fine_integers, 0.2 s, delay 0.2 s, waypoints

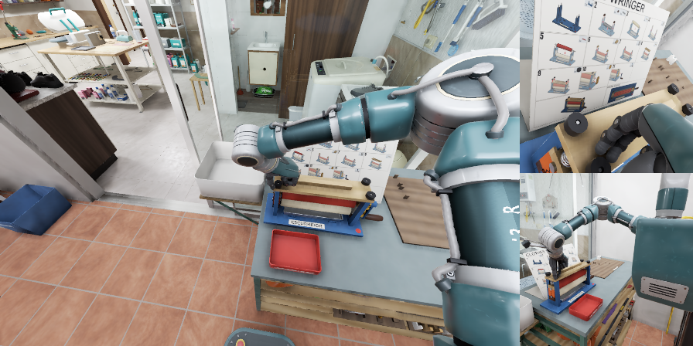R 512 3 199, 1 2 -100, 57 -82 -1, 29, tips 15 24 125, 24 69 126, 7 69 125, -10 40 66, -22 39 59. Base. Camera 134 10 635, 69 10 -72, 14 -99 0
51187,344,19933,-29898,-9291,-267,2946,1526,2438,12476,2377,6894,12557,659,6874,12511,-985,3989,6602,-2151,3867,5942,0,0,0

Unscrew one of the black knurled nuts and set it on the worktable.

51062,500,19911,-31117,-3522,-45,2931,1513,2450,12475,2373,6875,12553,659,6856,12505,-990,3991,6603,-2128,3860,5942,-30,-6,-4
